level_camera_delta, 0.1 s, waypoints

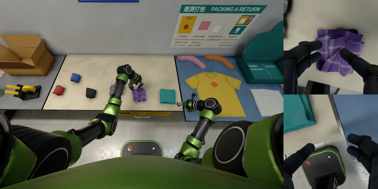R 310 774 305, 0 96 28, 96 7 -26, 55, tips 0 -36 145, 12 36 147, -12 36 147. L -48 794 483, -3 100 -1, 98 3 19, 29, tips 0 24 145, 12 -22 146, -12 -23 146. Base. Head 0 62. Camera 1665, 0 88 47, 100 0 0

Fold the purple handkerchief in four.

R500500500499500500501t500500500i500500499m500500500 L513501501501494496501t500500500i500499500m500499500 B500501500 E501500
